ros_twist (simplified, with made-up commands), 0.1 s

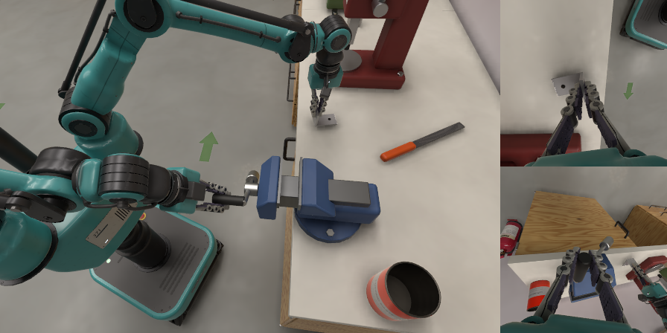R 470 131 125, 30 43 -85, -30 89 34, 21. L 570 556 60, 0 0 -100, -86 -50 0, 5. Camera 677 -68 687, -28 46 -84, 90 44 -5

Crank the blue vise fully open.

right_twist: {linear: {x: -0.064, y: 0.187, z: 0.088}, angular: {x: 0.00, y: 0.00, z: 0.00}}
right_gripper: {position: 0.018}
left_twist: {linear: {x: -0.001, y: -0.007, z: 0.131}, angular: {x: 0.00, y: 0.00, z: 0.00}}
left_gripper: {position: 0.000}
